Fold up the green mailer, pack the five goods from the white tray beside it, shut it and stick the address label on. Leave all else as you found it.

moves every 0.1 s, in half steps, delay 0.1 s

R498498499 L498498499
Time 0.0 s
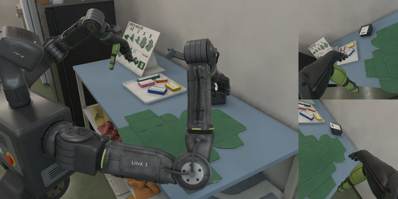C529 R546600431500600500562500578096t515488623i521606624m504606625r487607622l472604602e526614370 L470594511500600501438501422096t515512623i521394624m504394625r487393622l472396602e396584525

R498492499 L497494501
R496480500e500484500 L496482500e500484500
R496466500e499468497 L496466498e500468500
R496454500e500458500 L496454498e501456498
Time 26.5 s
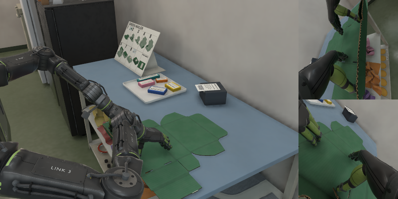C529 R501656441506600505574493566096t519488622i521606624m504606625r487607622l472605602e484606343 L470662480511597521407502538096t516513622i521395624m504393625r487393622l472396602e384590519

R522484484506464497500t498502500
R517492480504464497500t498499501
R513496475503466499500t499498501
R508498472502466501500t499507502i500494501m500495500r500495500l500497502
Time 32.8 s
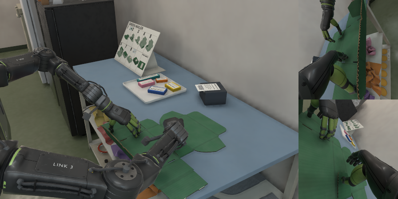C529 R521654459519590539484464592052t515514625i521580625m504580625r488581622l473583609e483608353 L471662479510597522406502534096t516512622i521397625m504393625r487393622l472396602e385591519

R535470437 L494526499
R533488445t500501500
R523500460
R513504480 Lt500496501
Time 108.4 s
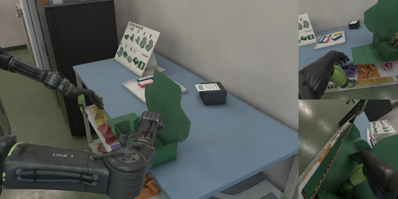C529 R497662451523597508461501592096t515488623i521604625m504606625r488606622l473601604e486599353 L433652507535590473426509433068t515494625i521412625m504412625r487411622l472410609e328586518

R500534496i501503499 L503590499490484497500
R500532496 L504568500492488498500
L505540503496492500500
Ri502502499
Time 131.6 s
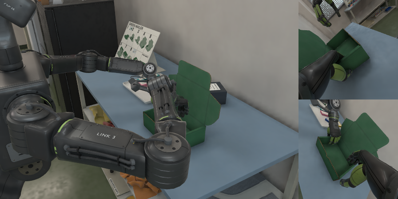C529 R518628450504600507546492588068t515505625i521588625m504588625r488588622l472590609e507586348 L508660506505599489459512590003t516459623i521440626m504440624r487441621l472441609e426601534

Lt501477488i499519492m501506497r501502500
hold
hold
hold
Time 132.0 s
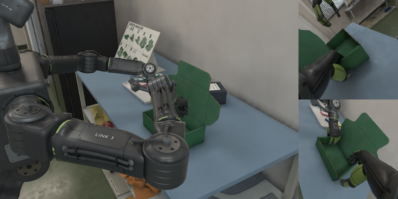C529 R519629451504600507546492589068t515505625i521588625m504588625r488588622l472590609e508587348 L509660506505599489459512590003t516459622i521440625m504441624r488441622l472441609e427601533

R504474460 L498498499t501481491i499515494m500504498
R513450422498498499500 L498490499t500492497i500506498m500502499r500501500
R515438405 L498454499t500501500i500499500m500499500r500499500l500499500
R514438407 L498414499t500503500i500497500m500497500r500497500l500497500
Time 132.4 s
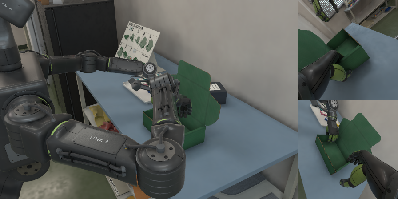C529 R521622440504600506545493589068t515505625i521588625m504588625r488588622l472590609e505584341 L509658506504599489459512590005t516460623i521440626m504440624r488441622l472441609e427601533

R514438407498498499500 L495394502500498500500t500504500i500495500m500495500r500496500l499495500
R514438407 L488400506500492500500t500515501i500489500m500488501r500491499l500486500e481450522
R513440409498498499500 L474430512502480501500t499516501i500489500m500491501r500491500
R515440409498498499500 L459462520502470501500t499513501i500493500m500495501r500492500
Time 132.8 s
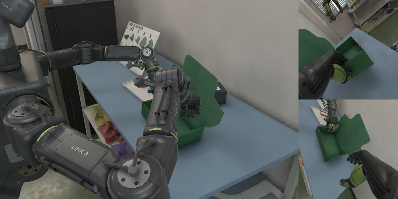C529 R524609420505600506544493589068t515505625i521588625m504588625r488588622l472590609e496580325 L508638507505599490455512589023t516470623i521431626m504432625r488435622l472431610e424592538

R515440409498498499500 L451484523502466501500t499505500i500499499
R515438409498498499500 L450490525503464499500i500502500
R513440409 L453492524504464500500t500499500
R513440409498498499500 L453492524504464502500
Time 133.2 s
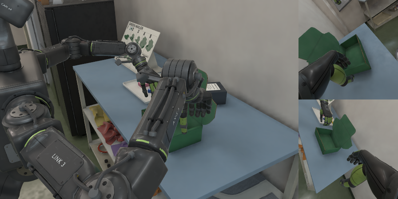C529 R528597401506600505543493590068t515505625i521588625m504588625r488588622l472590609e486578314 L497635512507600494434509574034t515478624i521428625m504429625r488429622l472426609e409588545

R516442408496498498500 L452494521504464502500
R516440408 L452494521504464502500m500499500e436476513
R515440409 L452492521502466501500
R513442413498498499500 L453492524503466499500
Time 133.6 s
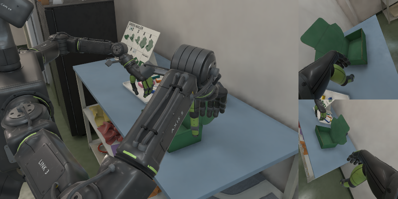C529 R532584380507600504542493591068t515505625i521588625m504588625r488588622l472590609e479577308 L488634517507600499416507554034t515477624i521429626m504429625r488429622l472426609e394584549

R510454429 L453494524504464502500
R507466448 L454492522504466502500
R504482473497500501500 L463494518504472502500
R499492493 L472496513502480501500
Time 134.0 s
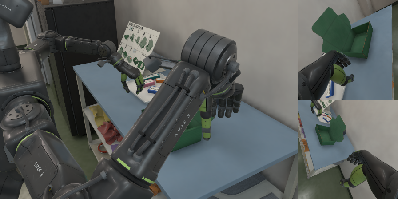C529 R534575366507600503541494591068t515505625i521588625m504588625r488588622l472590609e478576307 L477632522507600503405506529034t515477624i521429626m504428625r488429622l472426609e379581549

L486498506500488500500
L495498502500496500500
hold
hold
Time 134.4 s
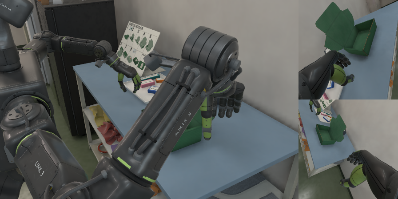C529 R534575366507600503541495591068t515505625i521588625m504588625r488588622l472590609e478576307 L475632523507600504403505524034t515477624i521429626m504428625r488429622l472426609e377581549

hold
hold
L496498500
R499496502 L494498499
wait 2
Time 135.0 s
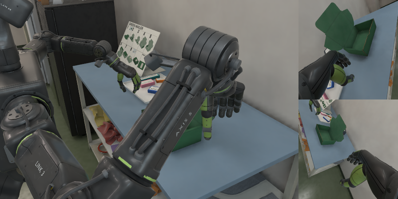C529 R535575367507600503541495591068t515505625i521588625m504588625r488588622l472590609e478576307 L475632523506600504403505524034t515477624i521429626m504428625r488429622l472426609e377581549

hold
B500501499
B502509497
B506521492
B510534487
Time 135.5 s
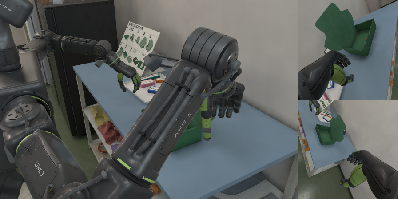C529 R533576367507600503542494591068t515505625i521588625m504588625r488588622l472590609e476576311 L475632524506600505403505526034t515477624i521429626m504428625r488429622l472426609e377581553

B514545483
R498496510 B516554480
L500500504 B518559477
B518560476
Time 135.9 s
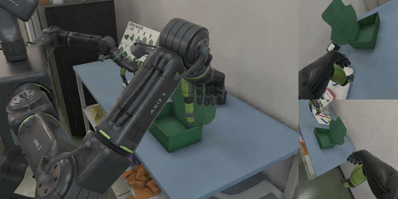C529 R526575384507600502547495588068t515505625i521588625m504588625r488588622l472590609e467576329 L478632544507600503405505531034t515477624i521429626m504428625r488429622l472426609e381581577

B517557477
B515552480
B513544483
B510534487
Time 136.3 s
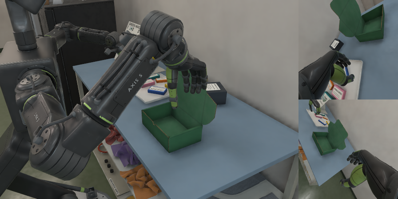C529 R521575399507600502552495585068t515505625i521588625m504588625r488588622l472590609e459576344 L481632561507600503407505536034t515477624i521429626m504428625r488429622l472426609e387581596

B507521492
hold
hold
hold
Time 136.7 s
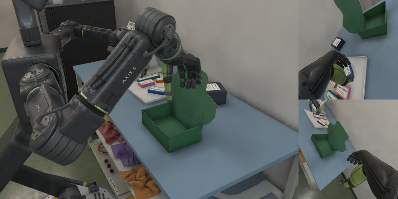C529 R520575404507600501554495584068t515505625i521588625m504588625r488588622l472590609e455576353 L483632567507600503408505538034t515477624i521429626m504428625r488429622l472426609e390581607

hold
hold
hold
hold
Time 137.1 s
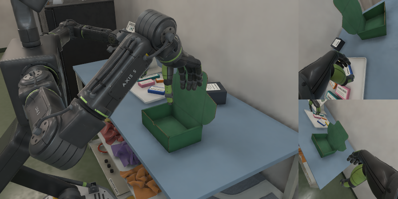C529 R520575403507600502554495584068t515505625i521588625m504588625r488588622l472590609e455576353 L483632566507600503408505538034t515477624i521429626m504428625r488429622l472426609e390581607

hold
hold
L508504502502486501500t500508501i500493500m500493500r500492500l500493500
L517508507505470504500t500520500i500481500m500483500r500483500l501484500
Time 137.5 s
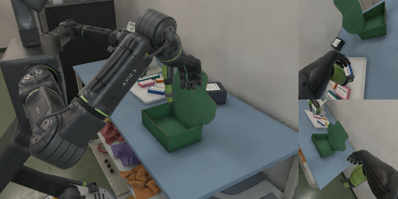C529 R520575403507600502554495584068t515505625i521588625m504588625r488588622l472590609e455576353 L483632566507600503407505537034t515478624i521429626m504428625r488428622l472426609e390581607

L520510508507464504500t500519500i500481500m500483500l501485499
L523510507507464504500m500488500r500487499
L523510507505464504500l500496499
L522508509505464504500m500498500
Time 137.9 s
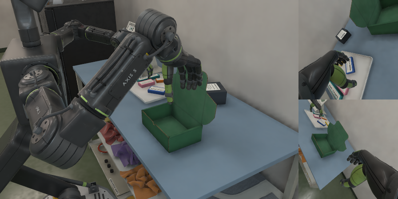C529 R520575403507600502554495584068t515505625i521588625m504588625r488588622l472590609e455576353 L488635568502600509401501512072t515497624i521409626m504410625r488410622l474413610e396581606

L522508509508464502500r500499500
L522510509508464502500
L520510508508464502500
L520510508505464504500e548494486
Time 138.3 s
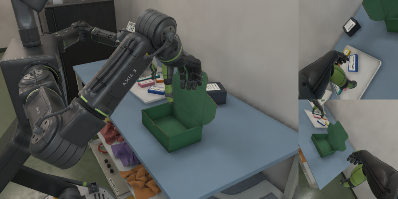C529 R520575403507600502554495584068t515505625i521588625m504588625r488588622l472590609e455576353 L494637571496599513402499481074t515498624i521409626m504409625r488408621l473409608e408583603

L520510508505466504500e550494482
L522508509507466504500
L520510508507464504500
L520510508507464504500
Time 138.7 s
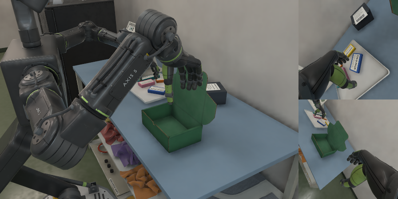C529 R520575403507600502554495584068t515505625i521588625m504588625r488588622l472590609e456576353 L498640573489598515410497456074t515498624i521409626m504409625r488408621l473409608e419582599

L522510509507464504500
L522510509506464502500
L520510510506466502500
L520510510507466504500
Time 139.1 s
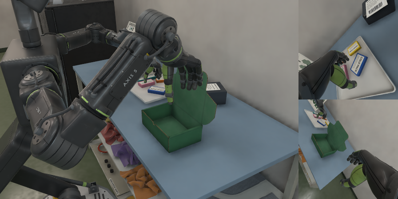C529 R520575403507600502554495584068t515505625i521588625m504588625r488588622l472590609e456576353 L503642574483597516423497436074t515498624i521409626m504409625r488408621l473409608e427584595

L522510511507464504500
L522510511507464504500
L522510511505466504500
L520508510505466504500e542504459
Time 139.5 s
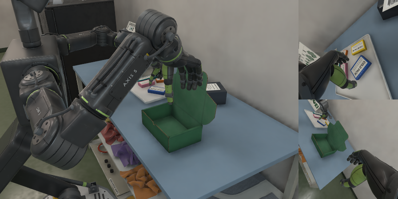C529 R520575403507600502554495584068t515505625i521588625m504588625r488588622l472590609e456576353 L508645577475596514446498416074t515498624i521409626m504409625r488408621l473409608e439586585

L516506509506472502500
L511504505504480501500
L503504503502490501500
hold
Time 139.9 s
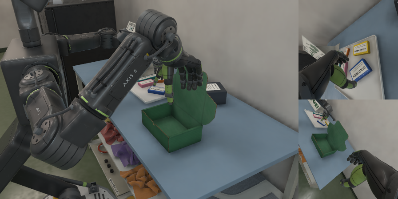C529 R520575403507600502554495584068t515505625i521588625m504588625r488588622l472590609e455576353 L511646578471595512460499408074t515498624i521409626m504409625r488408621l473409608e445587580

hold
hold
L498528499t500499500i500501500r500501500l499499500
L499556497500498500500
L497560497
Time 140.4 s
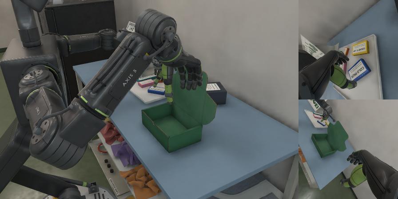C529 R520575403507600502554495584068t515505625i521588625m504588625r488588622l472590609e455576353 L511652577471595512460500408073t515497624i521409626m504409625r488409621l472408608e445590578

L498544499
L498532499
L497522501
L497510501
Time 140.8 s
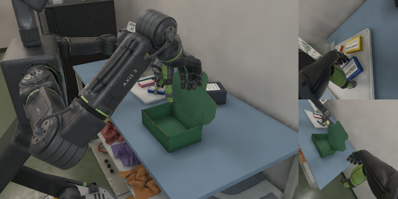C529 R520575403507600502554495584068t515505625i521588625m504588625r488588622l472590609e455576353 L511660577471595512461500408072t515497624i520410626m504409625r488409621l472408608e446595577

hold
L496504501500500500500i501500500
Lt500494500i501504500m500505500r500505500l500504501
hold
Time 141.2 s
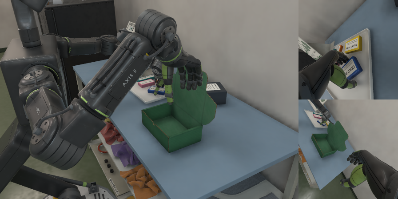C529 R520575403507600502554495584068t515505625i521588625m504588625r488588622l472590609e455576353 L511660577472595513461501408071t515496624i520410625m504410625r488410621l472409609e446595577

Lt500494500i501504500m500505500r500505500l500506501
Lt500495500i501505500m500505500r500505500l500505500
Lt500495500m500505500r500505500l500505500
Lt500495500i501506500m500505500r500505500l500504500
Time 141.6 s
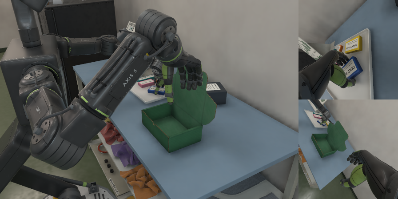C529 R520575403507600502554495584068t515505625i521588625m504588625r488588622l472590609e455576353 L511660577472595513461501408061t515490624i520411625m504416626r488416621l472416609e446595577

Lt500501500m500505500r500505500l500505500
Lt500501500i500506500m500500499r499500500
Li500506500r500499500l500504500
Ll500504500
Li501506500l500504500
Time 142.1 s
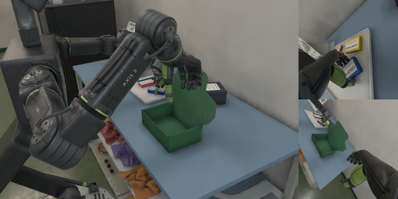C529 R520575403507600502554495584068t515505625i521588625m504588625r488588622l472590609e455576353 L511660577472595513461501408059t515490624i520415625m504418625r488418621l473423609e446595577

Li501506500l500504500
L498500499l500505500
L498486499t500499500i500501500l500501500
L498466499t500491500i500504501m500502501r500501500l500494500e501476504
L497442501t501483499i500507500m500504500r500502500
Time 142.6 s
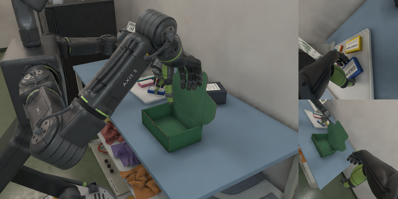C529 R520575403507600502554495584068t515505625i521588625m504588625r488588622l472590609e455576353 L511659577472595513461500408057t515490624i521418625m504418625r488418621l473427609e446595577

L497434501t501478497i500510499m500505499r500503500
L497458501t501481496i500511498m500508499l500502500
L497484501t501486497i500510499m500509500r500503500l500506500
L497502501t499504502i500502501m500503501r500505500l500504500
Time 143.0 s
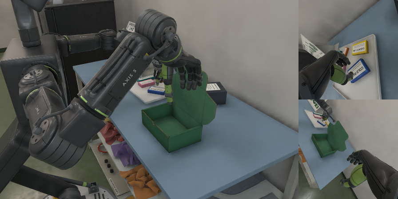C529 R520575403507600502554495584068t515505625i521588625m504588625r488588622l472590609e455576353 L511649577472595512461500408025t516467621i521429624m504425624r488421621l473422609e445589579

Lt499507504i500500502m500503501r500505500l500504500
Lt499506503i500501501m500504501r500505500l500504500
Lt500500501i500504500r500505500l500505500
Lt500496500i500506500m500505500r500505500l500504500
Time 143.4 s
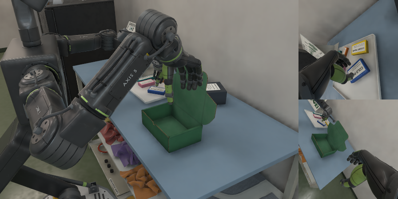C529 R520575403507600502554495584068t515505625i521588625m504588625r488588622l472590609e455576353 L511649577471595512461500408024t515471624i521433625m504431626r488427621l473429609e445589579

Li500505500m500506500r500505500l500505500
Lt500513500i500490500m500492500r500494500l500491500
L499494502t500526500i500476500m500478500r500483500l499479500
L499490502t500526500i500475500m500478500r500482501
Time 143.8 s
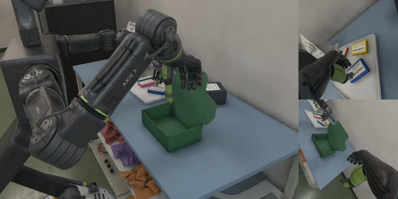C529 R520575403507600502554495584068t515505625i521588625m504588625r488588622l472590609e455576353 L511649577471595512461500408029t515475625i521431626m504430626r488427622l473427610e445589579

L497488501501500498500m500484499r500486500l501488499
L496488501l501495498
L497488503
L497490503
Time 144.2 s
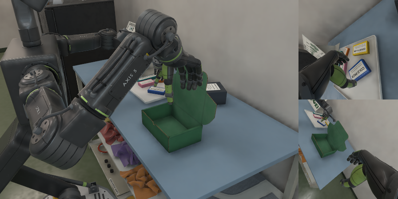C529 R520575403507600502554495584068t515505625i521588625m504588625r488588622l472590609e455576353 L511647577472595513461501408071t515496625i521410626m504410625r488410622l473411609e445588579

Lr500499500
hold
hold
L496528501
L494556500
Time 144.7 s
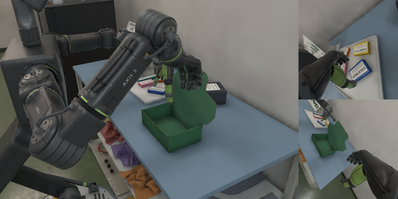C529 R520575403507600502554495584068t515505625i521588625m504588625r488588622l472590609e455576353 L511646577472595513461501408072t515497624i521410626m504409625r488409622l474411609e445587579

L494560498
L498546499
L497532501
L497522501
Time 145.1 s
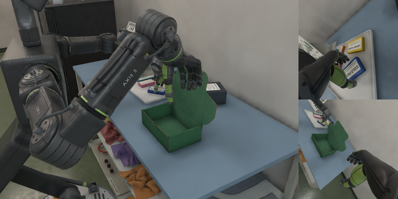C529 R520575403507600502554495584068t515505625i521588625m504588625r488588622l472590609e455576353 L511657577472595513461501408072t515497624i521410626m504409625r488409622l474411609e445594578

L497510501
hold
hold
Lt500495500i501505500m500505500r500504500l499503500
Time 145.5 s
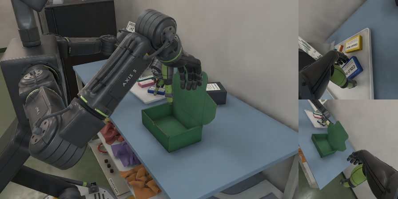C529 R520575403507600502554495584068t515505625i521588625m504588625r488588622l472590609e455576353 L511660577472595513461501408072t515497624i520410625m504409625r488409622l474411609e445595577

Ll499503500
Lm500505500r500505500l499502500
Lt500496500i501505500m500505500r500505500l499498499
Lt500496500i500505500m500505500r500505500l499497498
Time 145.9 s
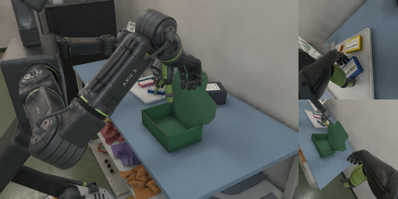C529 R520575403507600502554495584068t515505625i521588625m504588625r488588622l472590609e455576353 L511660578473595513461502408064t515492624i521412625m504414625r488414622l474418611e445595577

Lt500496500i500506500m500505500r500505500l499496498
Lt500496500i500506500m500505500r500505500l499492498
Lt500501500m500500501r500505500
Li501506500m500499500r500500499
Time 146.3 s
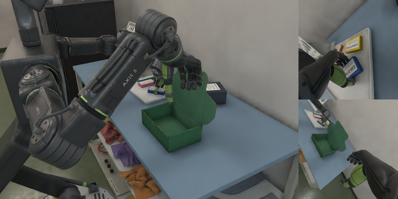C529 R520575403507600502554495584068t515505625i521588625m504588625r488588622l472590609e455576353 L511660578473595513461502408057t515490625i520415625m504419625r488419622l473414610e445595577

Lr500499500
Li501505501
Li500506500
L496500499t500495500i500503500m500502500r500501500
L496486499t500487499i500506499m500504499
L498466499t501479497i500509499m500506499r500503499e501478504
